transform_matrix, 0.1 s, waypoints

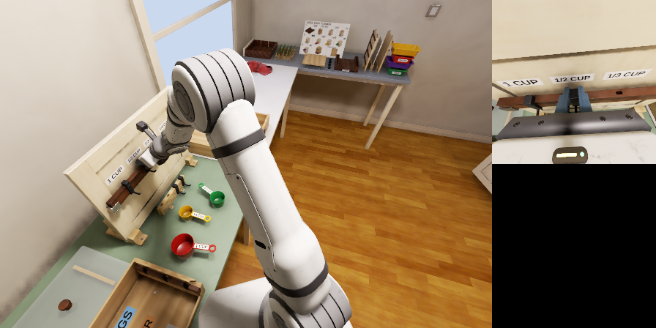R 628 362 285, 41 67 -61, 85 -53 0, 15. Base. Camera 2 131 838, 67 -17 -72, -24 -97 0
matrix: 0.323 0.851 0.414 0.628 0.523 -0.525 0.671 0.362 0.789 -0.001 -0.615 0.285; gripper: 0.015
base: 0.000 0.000 0.000

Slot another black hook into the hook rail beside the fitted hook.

matrix: 0.324 0.851 0.413 0.626 0.526 -0.525 0.669 0.363 0.786 0.001 -0.618 0.277; gripper: 0.000
